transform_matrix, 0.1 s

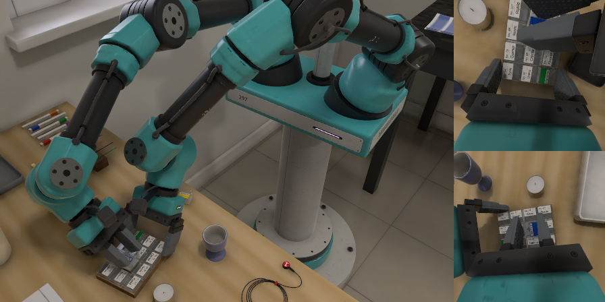R 778 14 58, -15 68 -72, 98 18 -4, 27. L 714 0 23, 58 10 -81, 18 -98 0, 91. Camera 1022 447 709, -60 -46 -65, -61 79 -1
right matrix: -0.105 0.983 -0.152 0.778 0.710 0.181 0.681 0.014 0.697 -0.036 -0.717 0.058; gripper: 0.027
left matrix: 0.794 0.177 0.582 0.714 0.144 -0.984 0.103 0.000 0.591 0.002 -0.807 0.023; gripper: 0.091

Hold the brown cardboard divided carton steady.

right matrix: -0.105 0.983 -0.151 0.778 0.710 0.180 0.681 0.014 0.696 -0.036 -0.717 0.055; gripper: 0.016
left matrix: 0.794 0.178 0.581 0.714 0.145 -0.984 0.103 0.000 0.591 0.002 -0.807 0.023; gripper: 0.088
